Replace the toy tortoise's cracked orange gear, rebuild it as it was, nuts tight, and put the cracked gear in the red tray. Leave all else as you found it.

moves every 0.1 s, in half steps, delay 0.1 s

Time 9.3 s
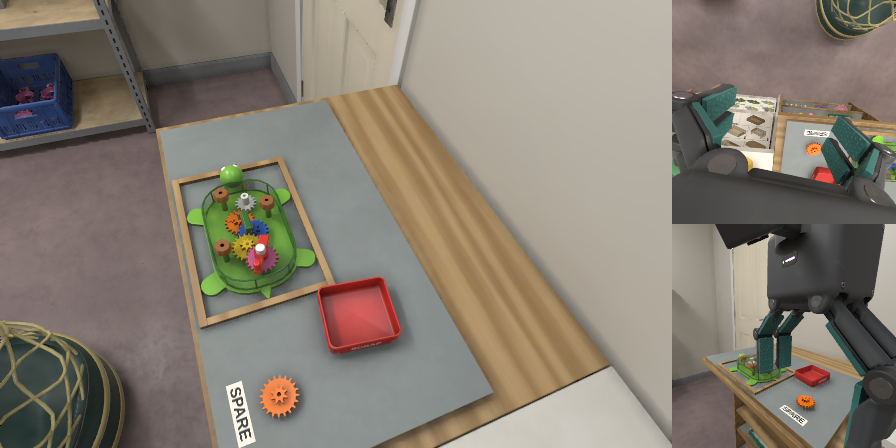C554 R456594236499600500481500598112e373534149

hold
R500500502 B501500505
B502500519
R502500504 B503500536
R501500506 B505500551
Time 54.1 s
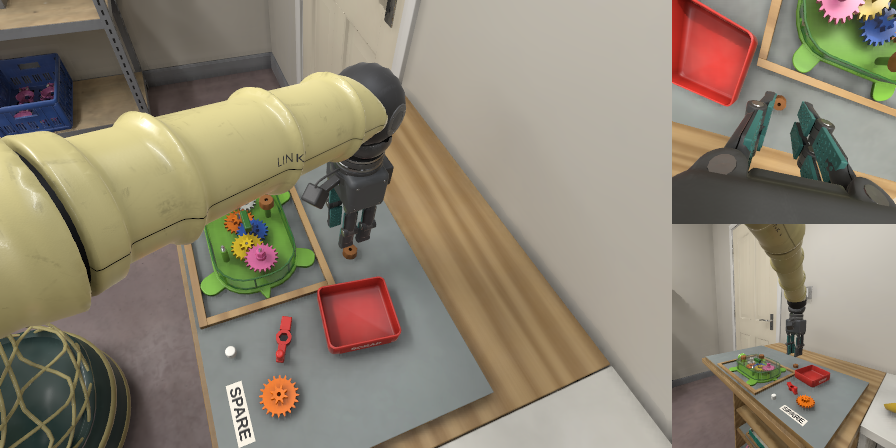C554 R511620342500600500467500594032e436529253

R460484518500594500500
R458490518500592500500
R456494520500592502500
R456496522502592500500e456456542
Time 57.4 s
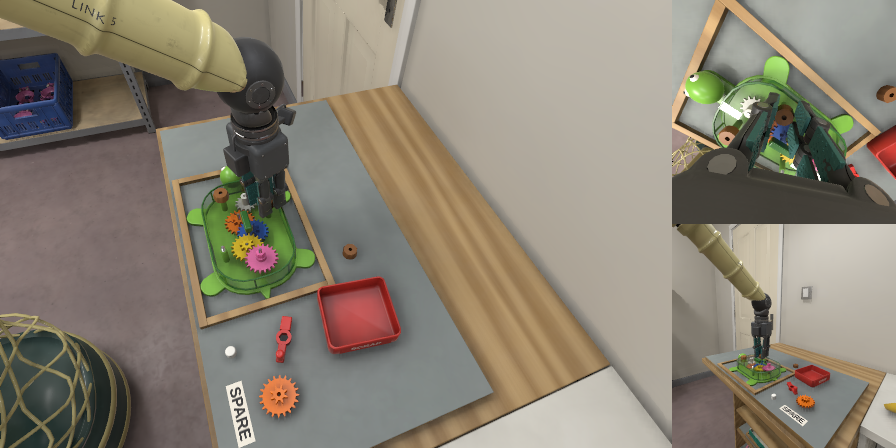C554 R477625357500600500568500427023e388500308

R498500500500412500500
R500500500500398500500
R500500500500398500500e551502429
R498500502500398500500
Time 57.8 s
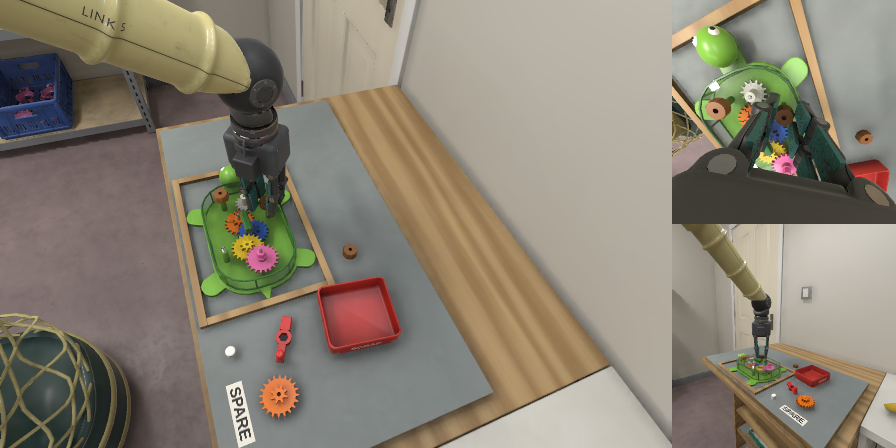C554 R477625357501600500598499479023e394500300

R498500500500398502500e553510429
R498500500500398502500
R498500500500398502500e553520431
R498500500500398500500
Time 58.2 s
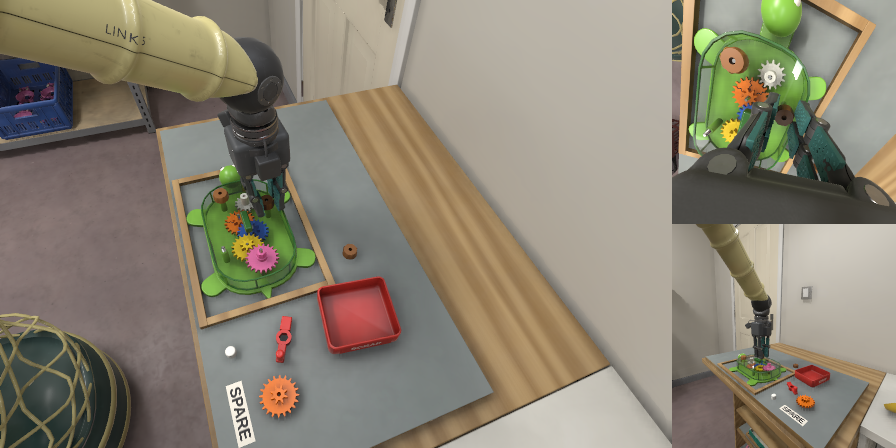C554 R477625357501600500589500546023e405502285

R498500500500396502500e552530437
R498500502500396502500
R498500500500398500500e550536443
R498500500498398500500
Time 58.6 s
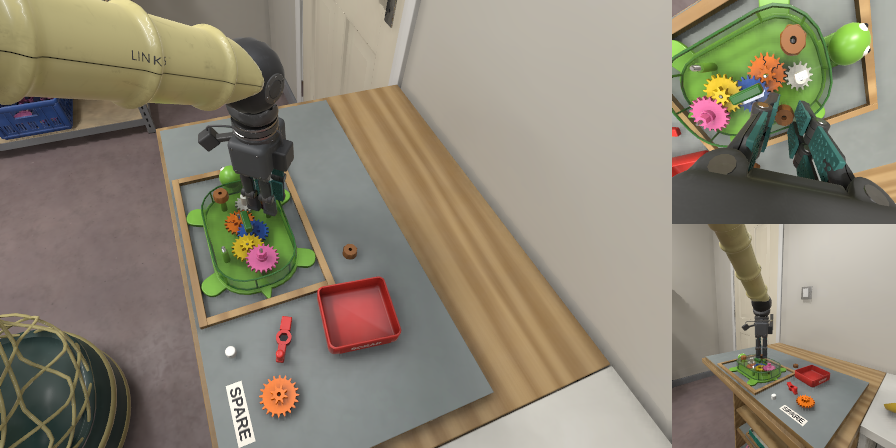C554 R477625357500600500521500598023e416507272

R498500500498398500500e545540452
R498500502498398500500
R498500502500398500500
R498500500500398500500e538542461
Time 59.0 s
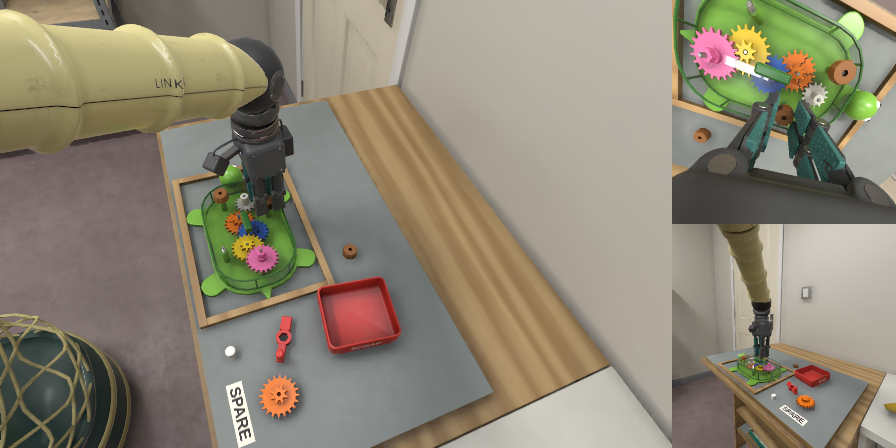C554 R477625357500600500455500589023e425516261

R498500500498398500500
R498500500498398500500e533542469
R498498502500396500500
R498500500500396500500e529542473
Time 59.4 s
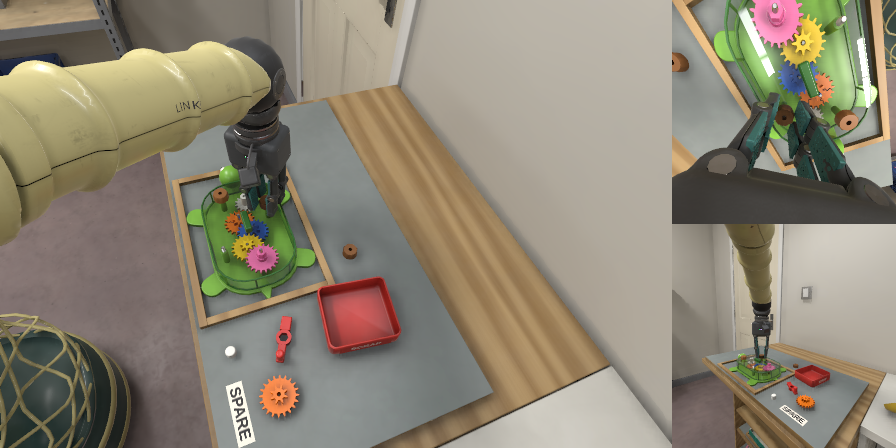C554 R477625357500600500403500523023e433524253

R498498500500398500500
R498498500500398500500e524538478
R498498502500398498500
R500500500500398500500e522538482
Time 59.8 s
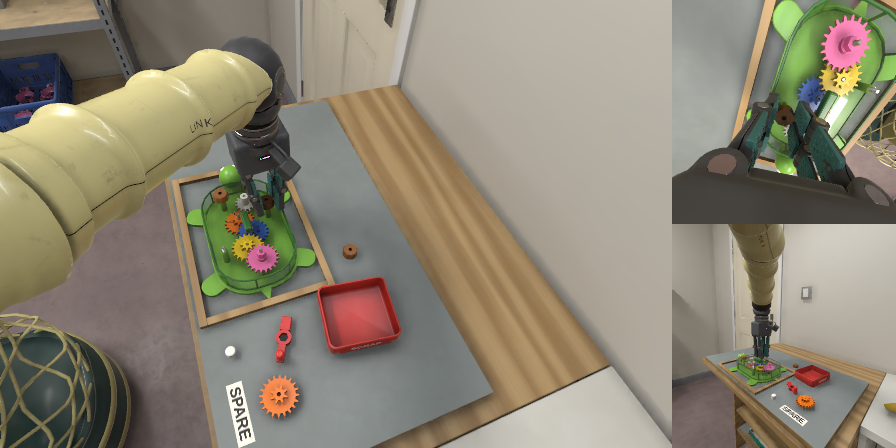C554 R477625357500600500415500448023e439533248

R500500500500398500500
R500500500500398500500e519536486
R498498502500396498500
R498498502500396498500e515534487
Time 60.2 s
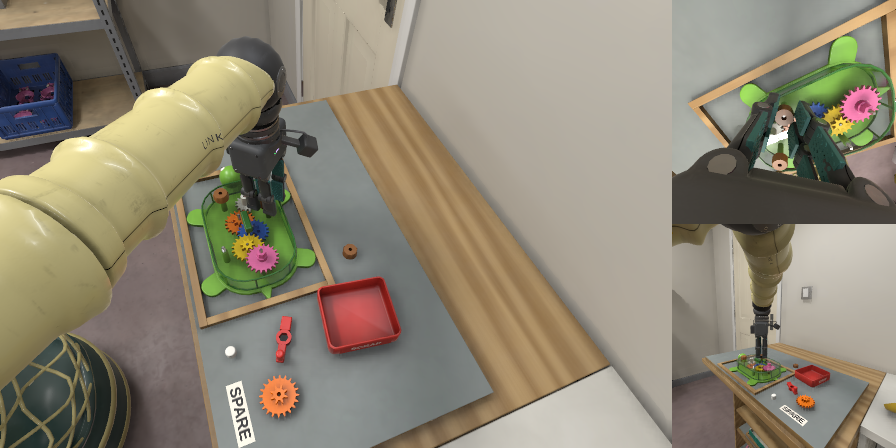C554 R477625357500600500476500403023e443541245

R498500502500398500500
R500500500500398500500e513530489
R500498500500398500500
R498498500500398498500e513530493
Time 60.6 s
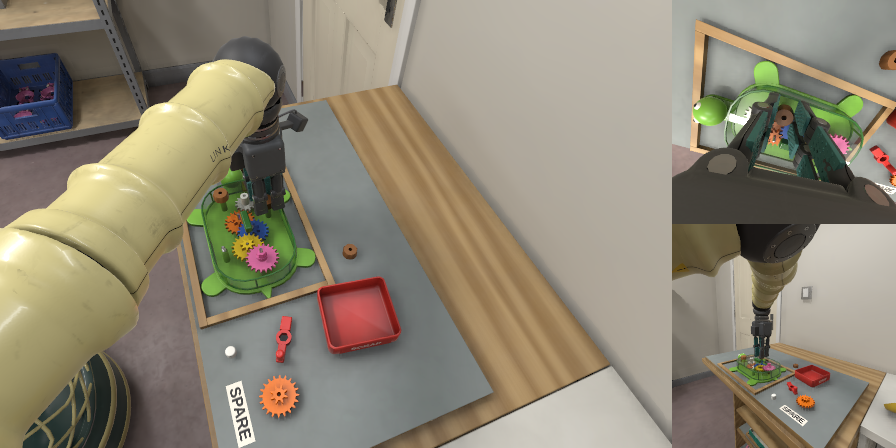C554 R477625357500600500551500414023e446547242

R498500502500404498500
R500500500500440500500
R500500500500478500500
hold
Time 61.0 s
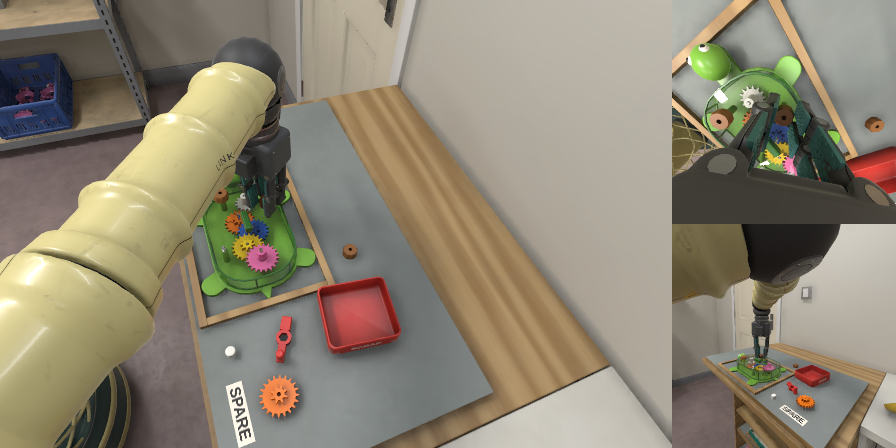C554 R477625357500600500589500454023e448552241

hold
R500498500500500500510
R500498500500500500509
hold
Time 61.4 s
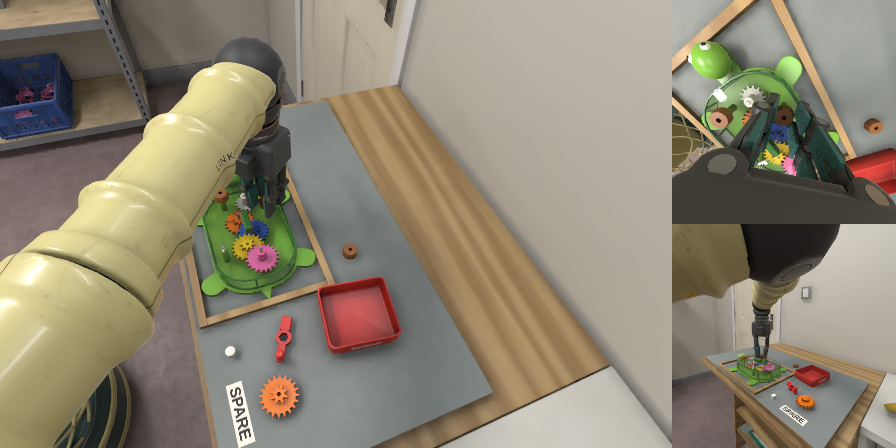C554 R477625357500600500589500455028e448552241

R498500502
R498500502500508500500
R498500500500544500500e498492502
R500500500500582500500
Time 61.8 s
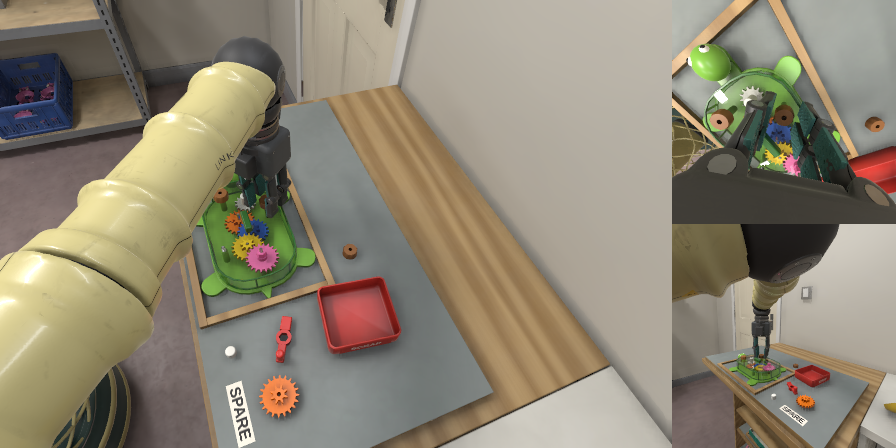C554 R476625358500600500586500449032e448552241

R500500500500600500500e489474507
R498498502500602500500
R498498500500602500500e487472507
R498498500500602500500
